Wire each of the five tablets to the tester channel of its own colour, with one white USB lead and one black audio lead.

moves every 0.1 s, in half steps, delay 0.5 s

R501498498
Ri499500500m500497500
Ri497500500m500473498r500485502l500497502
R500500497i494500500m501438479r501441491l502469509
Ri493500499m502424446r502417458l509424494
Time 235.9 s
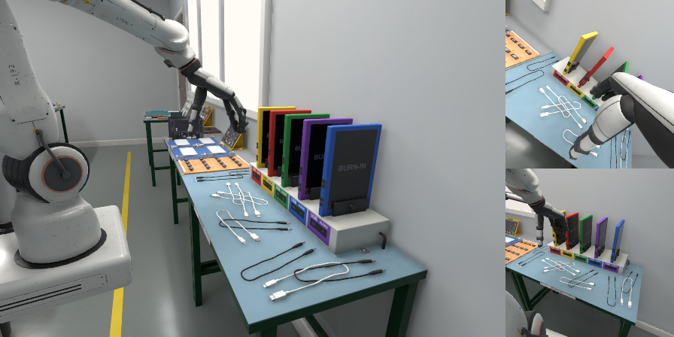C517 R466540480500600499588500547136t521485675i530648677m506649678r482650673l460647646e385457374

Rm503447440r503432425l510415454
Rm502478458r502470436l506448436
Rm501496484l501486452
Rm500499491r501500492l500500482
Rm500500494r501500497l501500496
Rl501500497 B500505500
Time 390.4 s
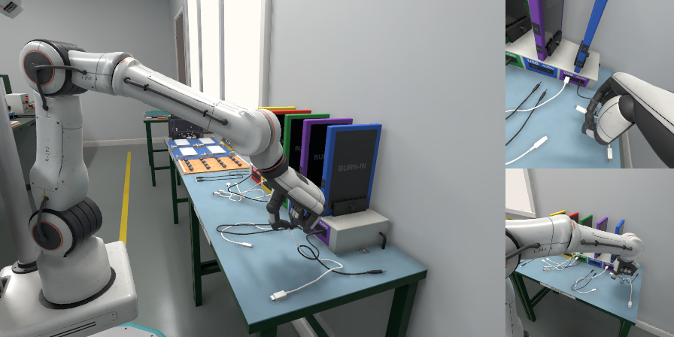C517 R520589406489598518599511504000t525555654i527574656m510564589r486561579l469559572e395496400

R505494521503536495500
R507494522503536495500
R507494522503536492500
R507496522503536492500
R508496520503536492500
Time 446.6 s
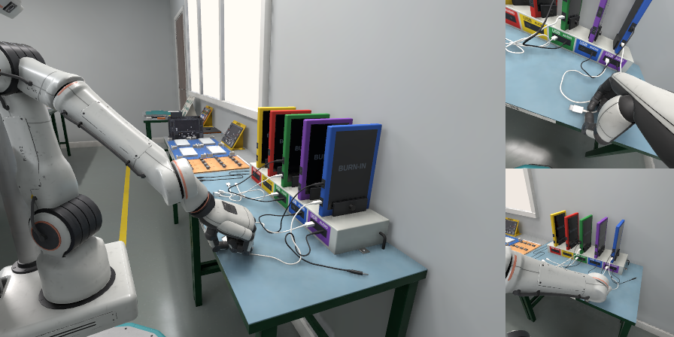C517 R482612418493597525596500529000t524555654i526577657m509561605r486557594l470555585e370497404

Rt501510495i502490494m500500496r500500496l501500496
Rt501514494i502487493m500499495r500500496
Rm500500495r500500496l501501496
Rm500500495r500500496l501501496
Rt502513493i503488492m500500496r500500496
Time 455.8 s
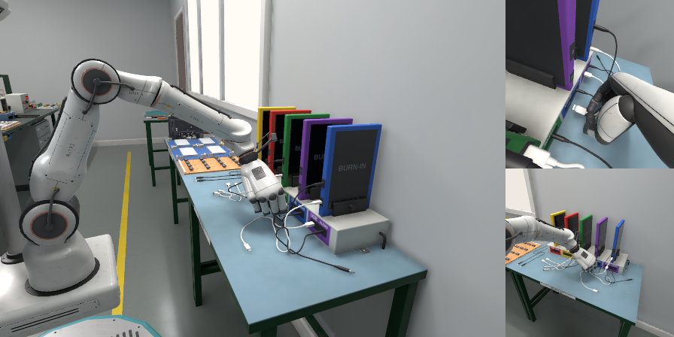C517 R519606459529593523532514406000t522556655i527573657m510564590r486561580l469559573e402504429

R500498497
R500496497t503508496i499494496m500500501l500500501
Rt503506497i499496497m499499503r500499502l501499502
Rm499498505r500498504l501498504
Rm500499505r500498504
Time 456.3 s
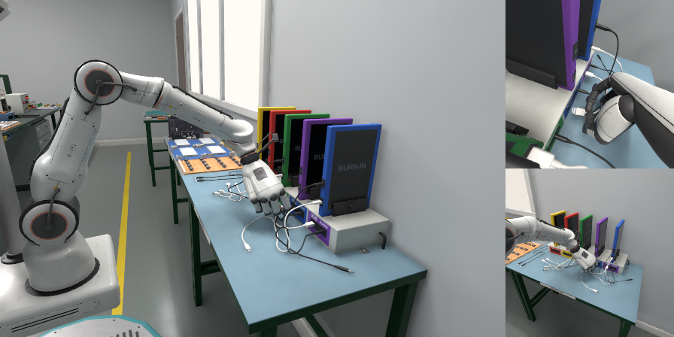C517 R520605459529593524533514406000t522556655i530572657m510564588r485561579l469560572e401504428

hold
R498500499500502503500m500500503r500500502l501500502
R500502497503504510500
R502504497506506519500
R505504496510508527500m500500502r500499501
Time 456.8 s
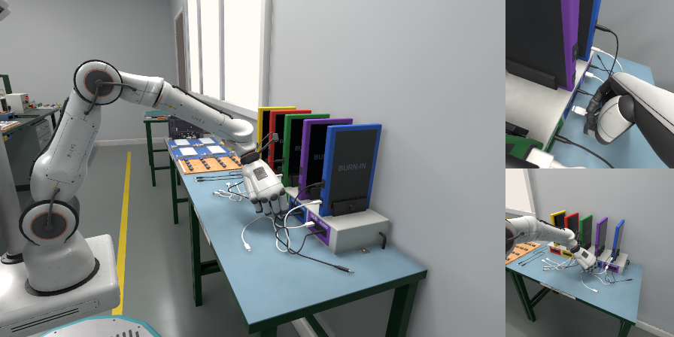C517 R520605459529593524533514407000t521556655i527573657m509562593r485559583l469558575e401504428

R504506498513510531500l501499501
R504506498512510528500m500500502r500499501
R506504499510510524500m500500502r500500502l501499502
R504500501509508519500
R502500501508504510500m500500502
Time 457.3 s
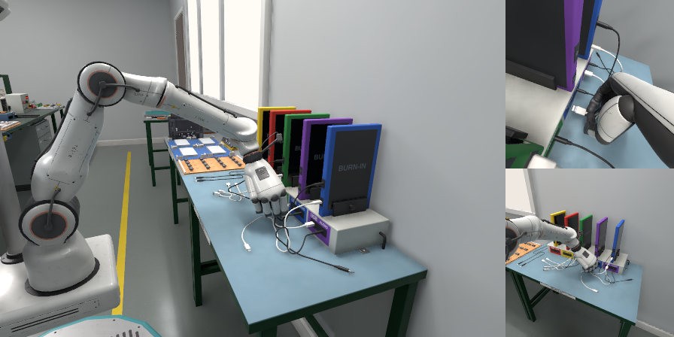C517 R520606459521594526527520406000t521556655i527573657m509562595r485559585l469558577e406506429

hold
Rr500499501
R498498499500500500500
Rm500500499r500500499
Rl500501499
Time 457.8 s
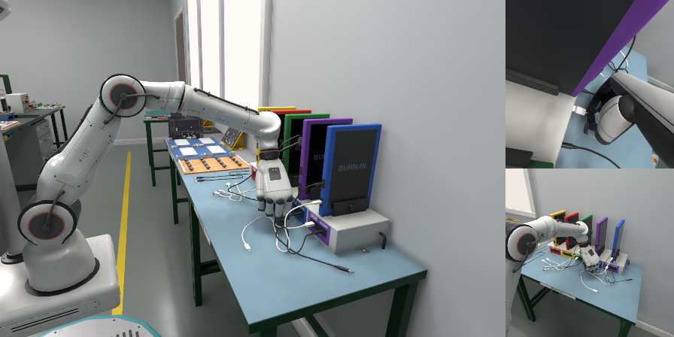C517 R520607460502594534513533407000t521556655i527573657m509562598r486559588l470556579e416512430

R501500498
R503500500m499501499r500500499
R506500499
R504498501
R504496501
hold
R504494501m500500501
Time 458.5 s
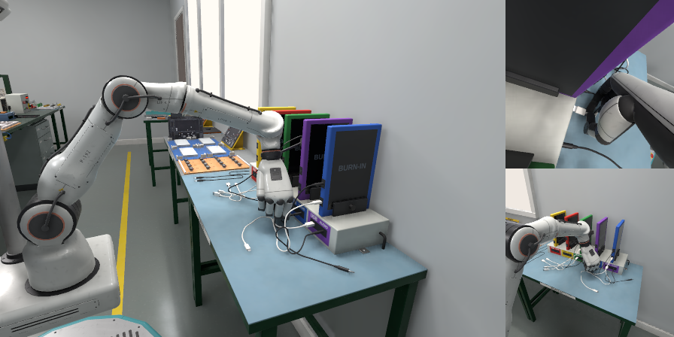C517 R520607460502594534513534407000t521556655i527573657m510562598r486558587l469557579e416512430

R504490501500500497500r500500501l501500501
R503488500500500493500m500499502
R500486500504500488500
R497486498504500483500r500500501l501499501
R497484498504500483500
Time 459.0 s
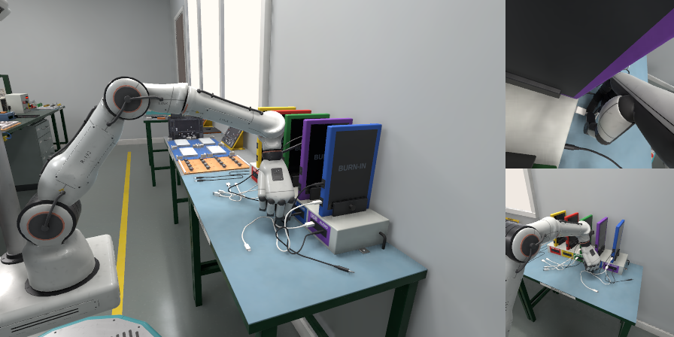C517 R521607460502594534512534407000t521556655i527573657m509563597r486558587l469557578e417512430

R498486499503502482500
R500486497503502482500
R498488499503500485500t504508496i502493497m500501500r500500499l500501499
hold
Rt504509496i501492496m500500498r500500498l500501499
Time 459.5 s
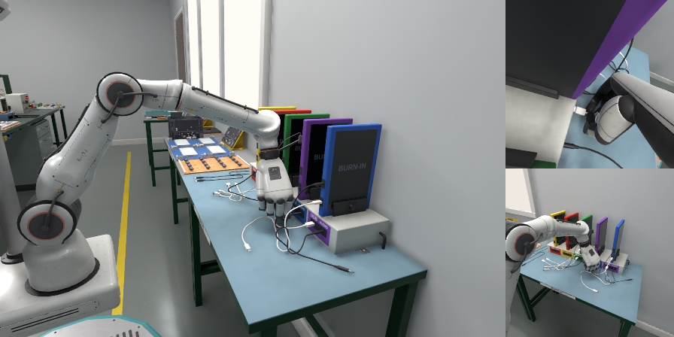C517 R521605460511593536515535407000t521555656i527573657m509561599r486558588l470556580e411508428

R501498498
Rt504510495i501491495m500500498r500501498l501500499
hold
Rt504512494i502490494m500501498r500501498l500500498
R501500498m500500499
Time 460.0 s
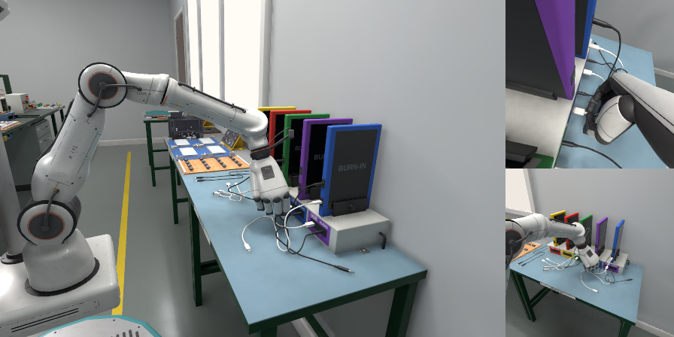C517 R521603460521590538519535408000t522555656i528573657m509562599r486558588l470557579e406505426

R501502498t504513493i502489493
R503504500r500500501l501500500
R506502502t505514493i503488493
R510500502t505515492i503487492
R512498504r499500500
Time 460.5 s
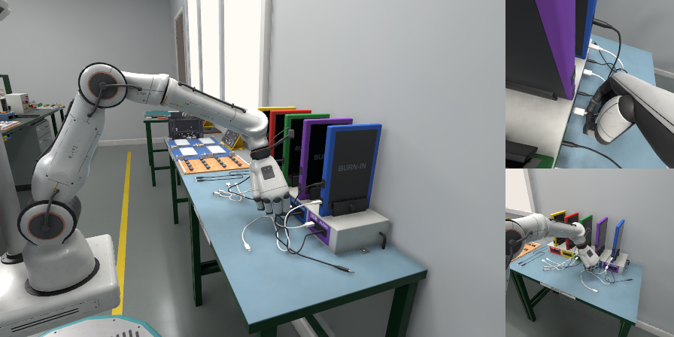C517 R522603460521590538519535408000t521555656i527573657m509563596r486559585l469557577e406505426

R515498506
R513498506t507515492i503486491r500500499
R515494506
R517496507t507517491i503485490m500500499r500500499
R515496506
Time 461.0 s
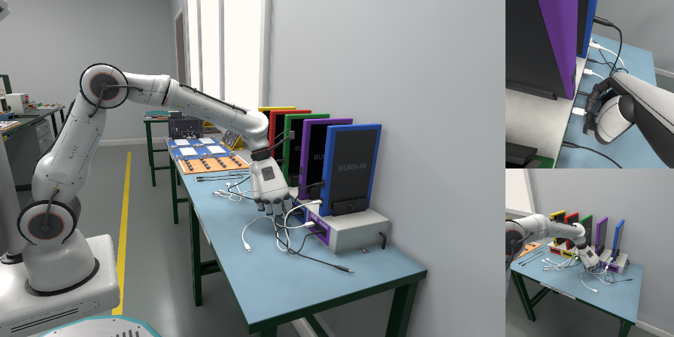C517 R523604460521590538518535408000t519556655i527573657m509562596r486559586l470557577e407506427

R515496506501500498500i503483489l500501499
Rt507518490r500501499
hold
Rt508519489i504482488m500501499r500500499l501500499
R511498505t508517490i504484489l501500500
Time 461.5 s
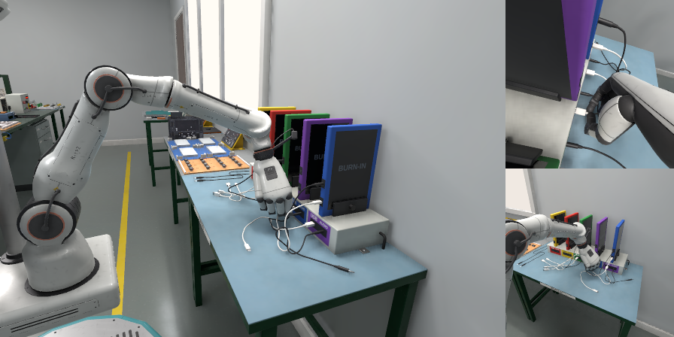C517 R524604461521590538518535408000t519556655i527573657m509562595r486559585l470557577e408507428

R506498502t507509494i502493494m500500503r500499503l501499502
R502498501t506498498i500505498r500497505l500499502
R500498500t506493500i499510500m500497507r500496506l501498507
R497496498t505493501i498511501m500498506r500497505l500499506
R493498495t502493501i498510502m500499505r500500503l501499506
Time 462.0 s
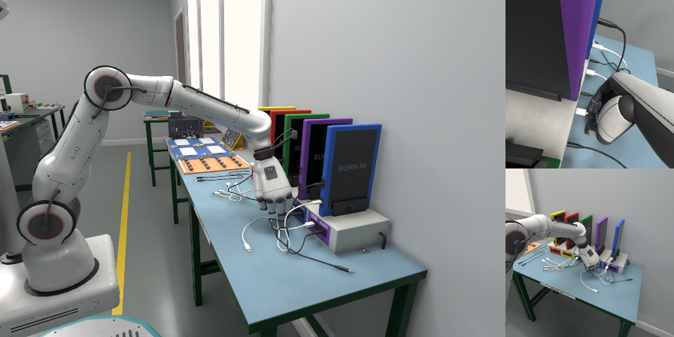C517 R524603461521590538518535408000t519556655i527573657m509563594r486559584l470558576e408507428

R493494493t502495501i498508502m499500503r500501502
R491488489m499501503r500501502
R484482484499504502500t499500500i499505501r500501502
R474478482497510500500t499501500
R467478481496518499500i499500500
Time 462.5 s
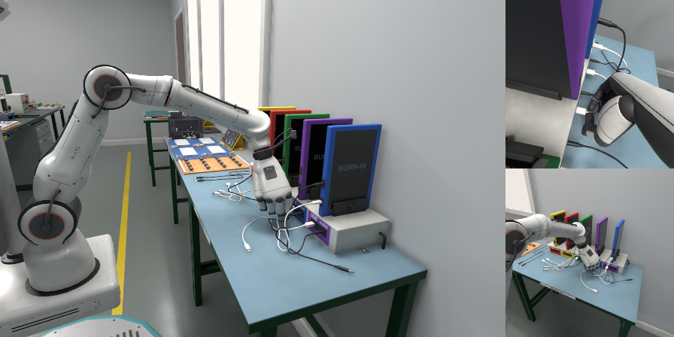C517 R523603461522590538518535408002t525549654i526583656m509560603r486556592l470555584e407506427

R462482481493528500500i500497500
R465488477492536501500i500496500
R467494477490538503500
R468496475489536505500i500498499
R468498475489536505500
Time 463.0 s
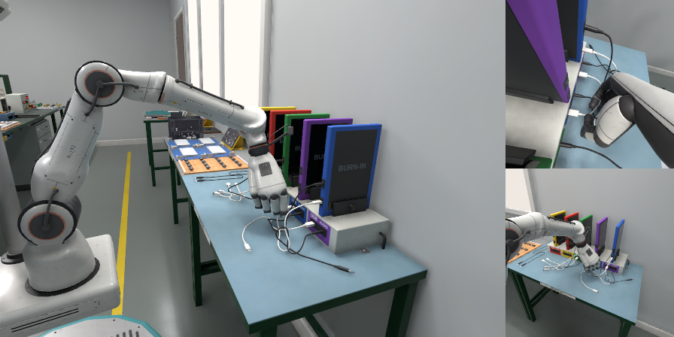C517 R518599457525590535511533406006t524548655i525589657m509561605r486557594l470555585e402503426

R470498474490538503500
R471500472490538503500
R471500472491536506500i500499500
R471502472491536509500
R472502470493538507500
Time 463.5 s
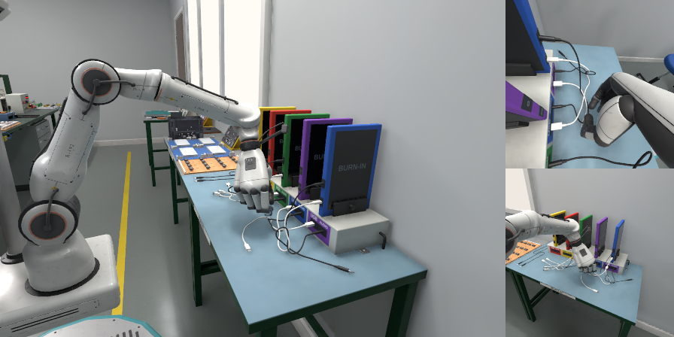C517 R510597450532593518479525406004t524548655i525586657m509561605r486557594l470555585e402503427

R474502472493538507500i501499500
R474502472491538509500
R472502470491536509500
R472504470493536507500i499499500
R472504470494538508500
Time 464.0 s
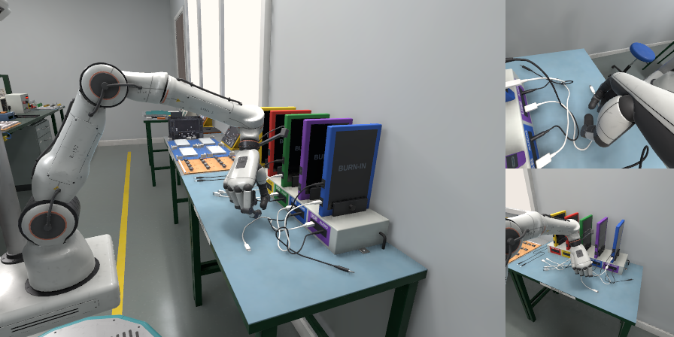C517 R501597440531595497444516419004t524548655i525586657m509561605r486557594l470555585e406505429

R475506470496538509500
R475508470496536509500
R477510474496534509500i500500499
R484512481497528508500
R491512489498518506500
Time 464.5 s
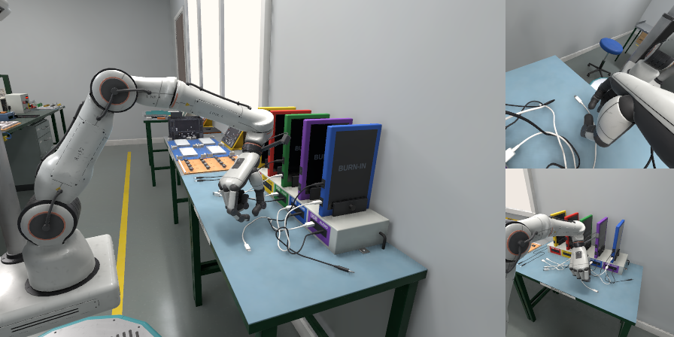C517 R494598433522596483421508439003t524548655i525585657m509561605r486557594l470555585e411508429

hold
R497500498500502500500
hold
R498498499500500500500
Ri501500500
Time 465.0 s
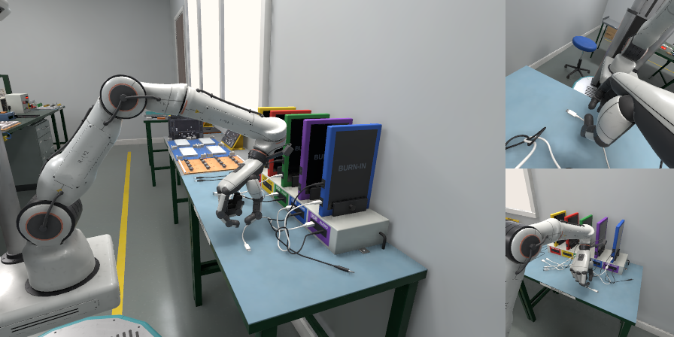C517 R489601427509597476407500464003t524548655i525585656m509561605r486557594l470555585e418512427

hold
R505504493
R514514480500504500500
R517526475500506500500i499500500
R510536485500506500500
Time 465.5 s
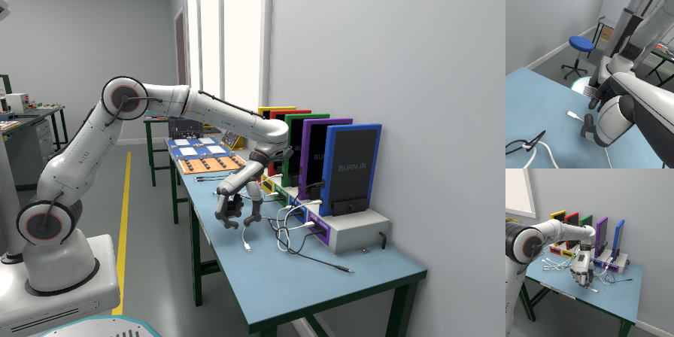C517 R489601427509597476407500464003t524548655i526585656m509561605r486557594l470555585e418512427

R502536497501504498500
R498528499
R496516499
hold
R500498500
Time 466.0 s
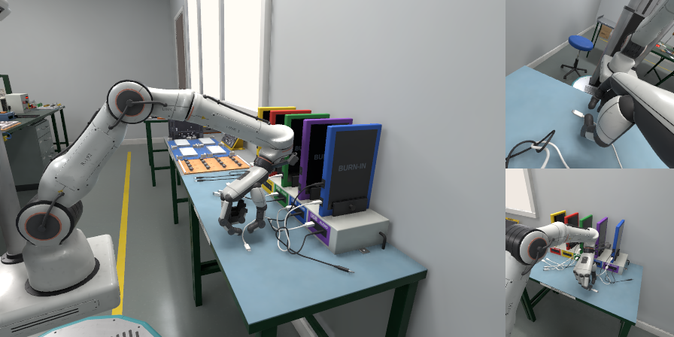C517 R492608423508597475405499468003t524548655i526585657m509561605r486557594l470555585e422515427

hold
hold
R498500499
R498502499
R498502499
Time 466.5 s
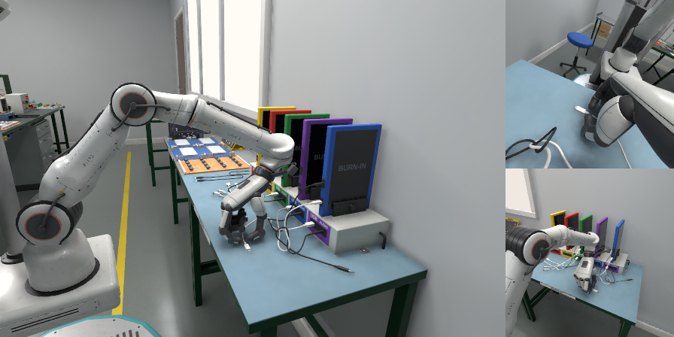C517 R492611423509597476405500468003t524548655i526585657m509561605r486557594l470555585e423515427

R498502499
R498502499t500505500i500495500
hold
Ri500495500
Rt500503500i501495500
Rt500503500i501495500
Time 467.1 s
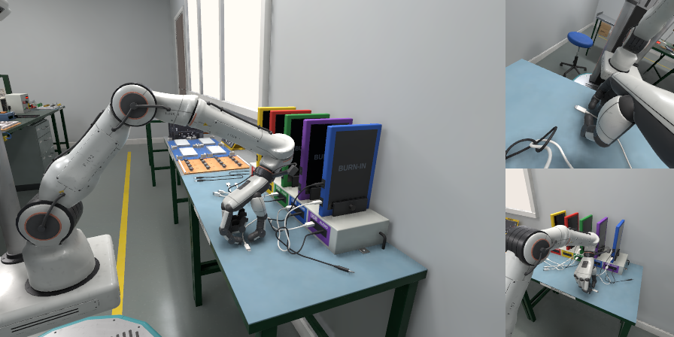C517 R492611423509597476405500468003t524548655i526585657m509561605r486557594l470555585e423516427

Rt500503500i501494500
R498500499t500504500
R498502499t500504500
Rt500503498i500496497m500501499r499501499l500500499
Rt501507495i501492495m500500496r500500496l500500496
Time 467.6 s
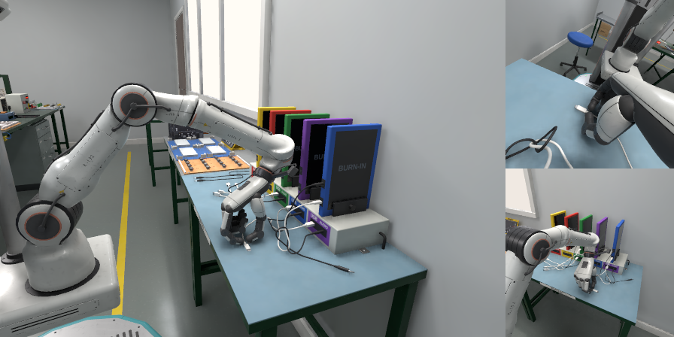C517 R492612423509597476405500468000t524555655i526578657m509561605r486557594l470555585e423516427

Rt502511493i502488493m500500495r500500496l501500496
Rm500500495r500500496l501501496
Rm500500495r500500496l501501496
R498494499m500500496r500500496
R498484499500496500500m500500496r500501496l500501497
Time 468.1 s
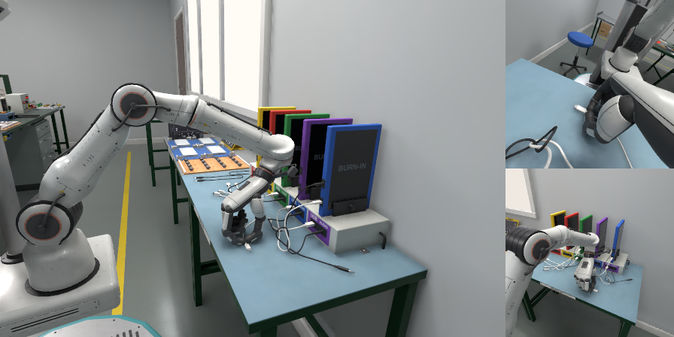C517 R492612423509597476405500468000t524556655i526576657m509562603r486557592l470555584e423516427

R500476500500490500500m500500496r500501496l500501497
R500470503497480500500m500500496r499501496l500501497
R503466507497472500500m500500496r499501496l500501497
R505464511496466499500
R509466511496466499500m500502498r500502498l500501498
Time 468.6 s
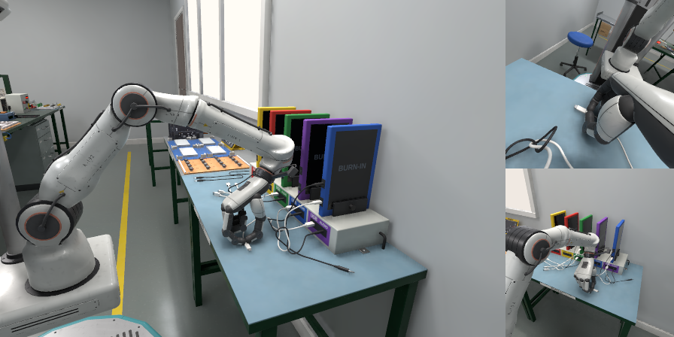C517 R492611423509597476406500467000t524556655i526575657m509562596r486557586l470557578e423515427

R513470516497466498500
R516472519497466498500
R515474523497464498500m500501499r499502499
R518476523497464498500
R518478523497466498500
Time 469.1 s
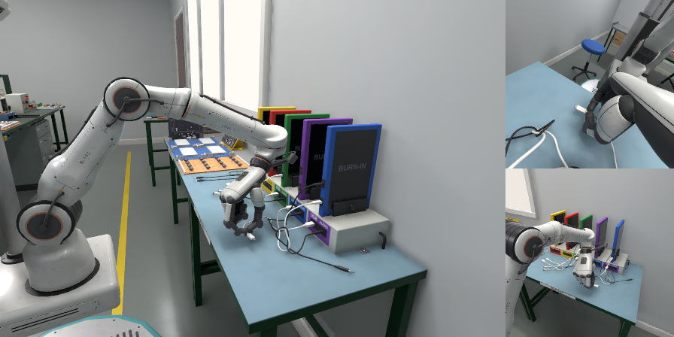C517 R493603425514596477416499446000t524556655i526575657m509562591r486558581l469558574e416511429

R518480523498466499500
R520482524498466499500
R520482527498464496500
R520482527498464496500
R520484524500464497500
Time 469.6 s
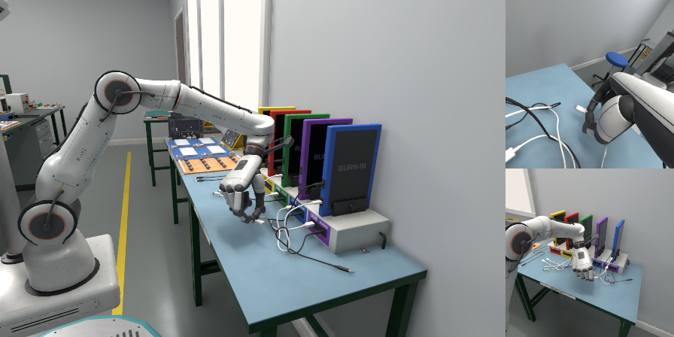C517 R499596431523595480438499421000t524556655i526575657m509564589r485561579l469559573e410508431

R521486522500466497500
R522484525499466494500
R523484526499466494500
R524484524501464496500
R524486522500464497500
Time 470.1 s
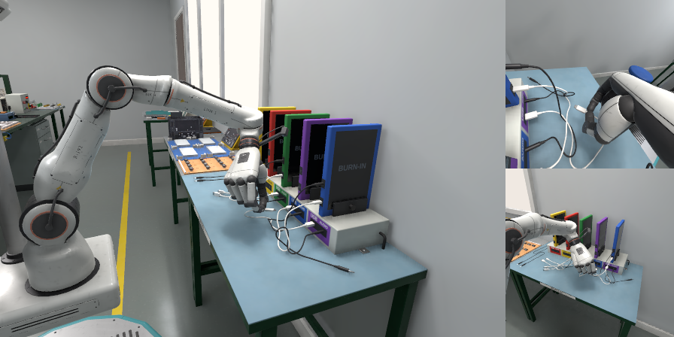C517 R505592438529595487468497405000t524556655i526575657m509564589r485561579l469559573e405506431

R525486520501466496500
R527488521501466496500
R526490518501466496500
R528490515501468496500
R526492511502474497500
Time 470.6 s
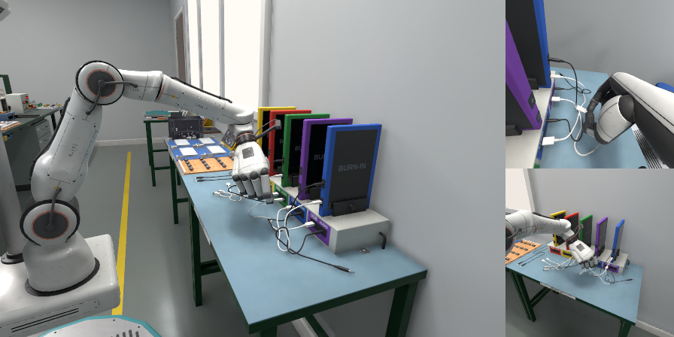C517 R513588447534594498504496400000t524556655i526575657m509564589r485561579l469559573e399503429

R523496509502484497500
R518496505
R509498501501498498500
hold
hold
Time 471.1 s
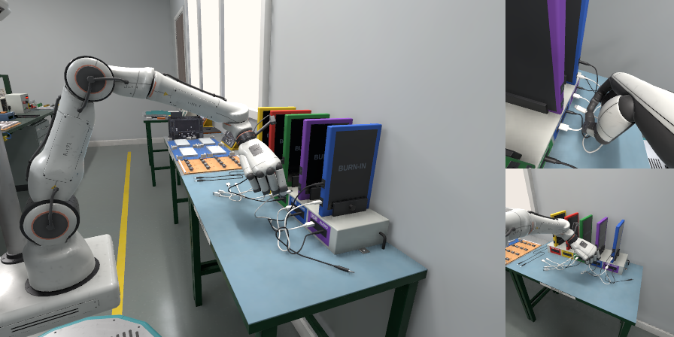C517 R521586453535593509533496406000t524556655i526575657m509564589r485561579l469559573e396501427

hold
R504500498
R510502497
R511502498
R507498500
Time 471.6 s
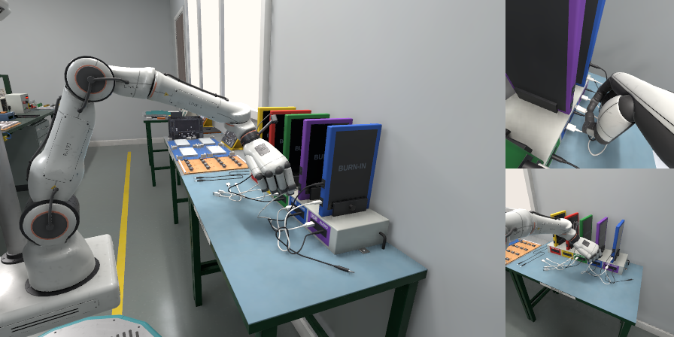C517 R523586453536593510536496407000t524556655i526575657m509564589r485561579l469559573e397502427

R504496501
hold
R503494502
R502492504
R500492503
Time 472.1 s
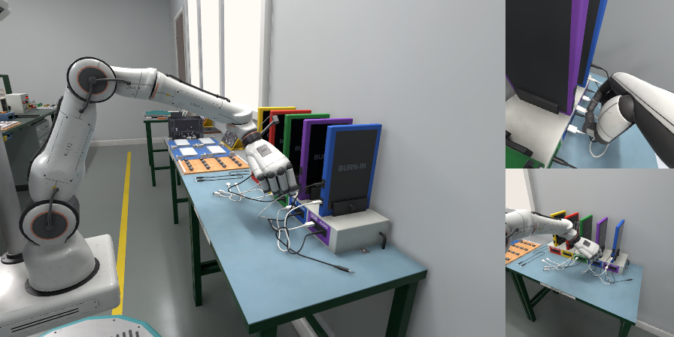C517 R525586453536593510536496407000t524556655i526575657m509564589r485561579l469559573e399502428

R500492503
R500492503
R500492503
R502490501
R502490501
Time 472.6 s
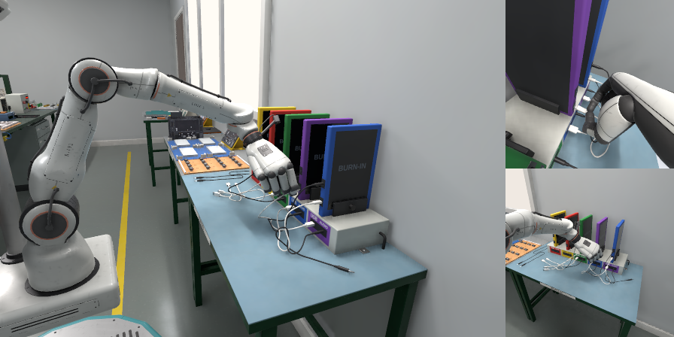C517 R525586454536593510536496407000t523556655i526575657m509564589r485561579l469559573e399503428

R503488500
R503488500
hold
hold
hold
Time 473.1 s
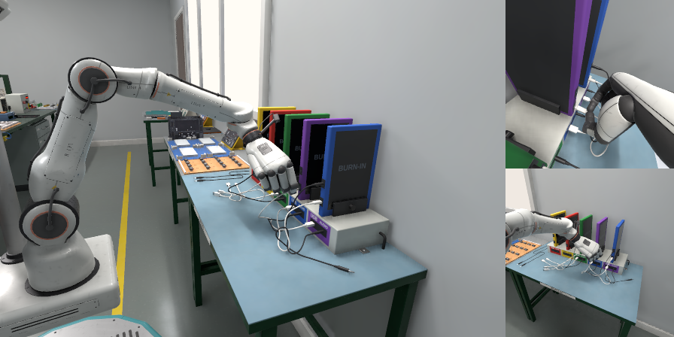C517 R525585454536593510536496407000t523556655i526575657m509564589r485561579l469559573e399502428

R498496499
R494496498
R493500495503500500500
R497506493506500499500
R500506493507500500500
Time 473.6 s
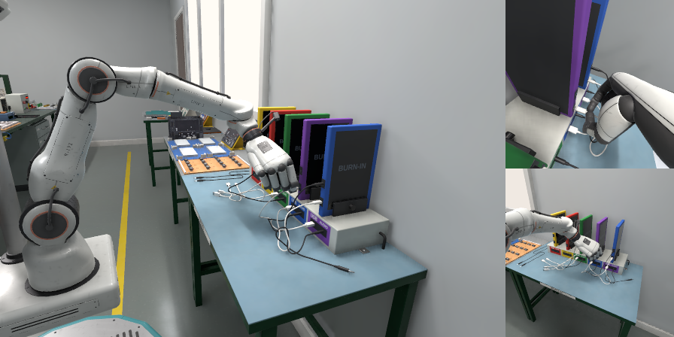C517 R525584454536593510536496407000t523556655i526575657m509564589r485561579l469559573e398502427

R499504494507500500500
hold
hold
hold
R497502500499500502500
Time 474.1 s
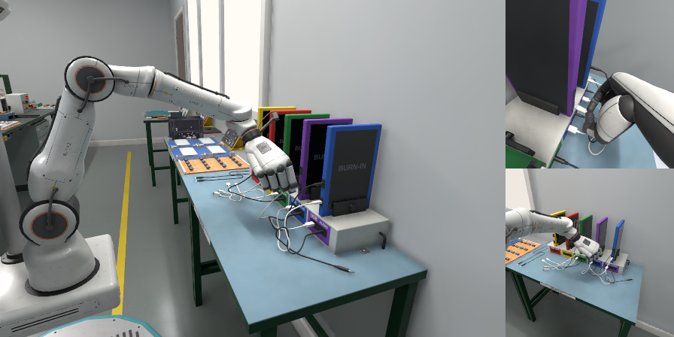C517 R525585453536592513536499407000t524556655i526575657m509564589r485561579l469559573e397502426

R499506502498500503500
R503506502
R506500502
R504498501
R502496501
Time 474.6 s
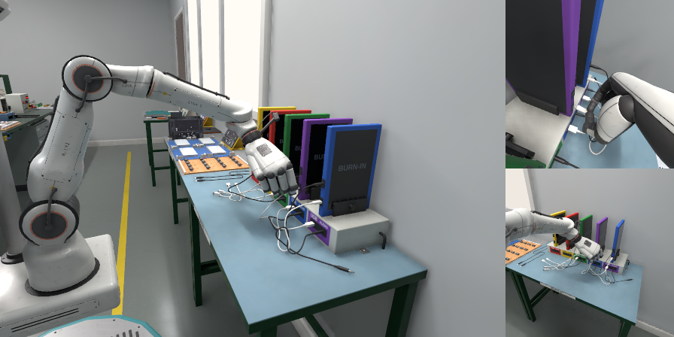C517 R525585453536592515536501407000t524556655i526575657m509564589r485561579l469559573e397502426

R500494503500500500500
R500492503
R500492503
R500492503
R500492503
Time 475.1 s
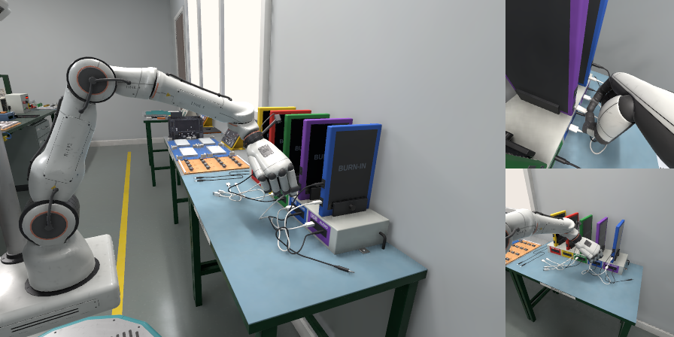C517 R525586454535593514536501407000t524556655i526575657m509564589r485561579l469559573e399502427

R502492501
R501492498
R501492498
R502490497
R502490497
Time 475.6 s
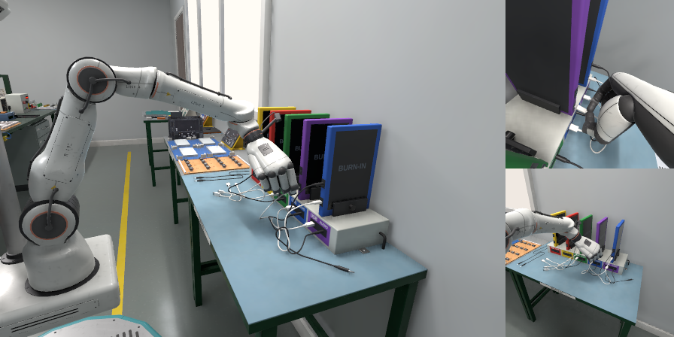C517 R525585454534593514536501407000t524556655i526575657m509564589r485561579l469559573e399502427

hold
R503494500
hold
hold
R503496502
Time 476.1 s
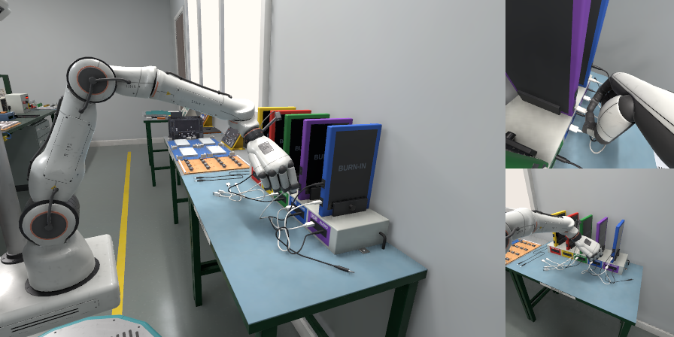C517 R525584454534593514536501407000t523556655i526575657m509564589r485561579l469559573e398502427

R505494506t504519489i504482488m500499501r500500501
R507492507t505525484i505476483
R507492507t506526484r500501500
Ri506475482m500501500
R507494505
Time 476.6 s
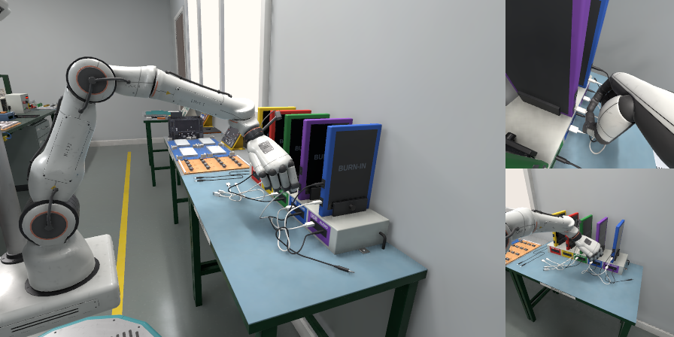C517 R526584454534593514536501407000t523556655i526575657m509564589r485561579l469559573e398502427

R505496503r500500499
hold
hold
R507496505
R510496507
